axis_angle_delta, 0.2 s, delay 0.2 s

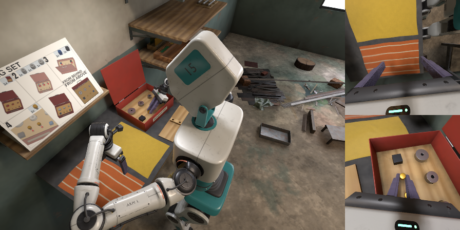R 527 -261 44, 30 52 -80, 87 -50 0, 20. L 390 249 212, 0 0 -100, -100 0 0, 128. Base. Camera -41 510 1039, 30 -60 -74, -88 -47 3

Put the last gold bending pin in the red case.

right position: -0.1 0.0 -0.4; rotation: 0.77 -0.62 -0.15 0.2; gripper: 3.4
left position: 0.0 0.0 0.0
base: 0.0 0.0 0.0
